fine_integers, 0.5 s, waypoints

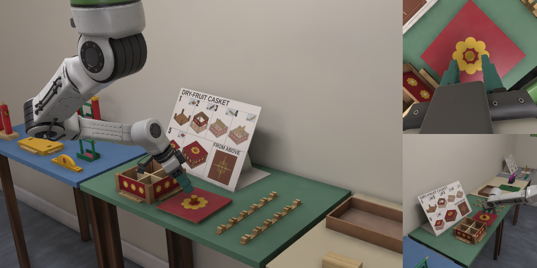R 699 232 78, 41 -24 -88, -51 -86 0, 40. Base. Camera -265 -908 810, 63 69 -35, 72 -69 -6
69877,23250,7849,28193,-7738,7163,4000,0,0,0

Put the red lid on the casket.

71357,22493,3499,28203,-7719,7166,4000,2,16,0
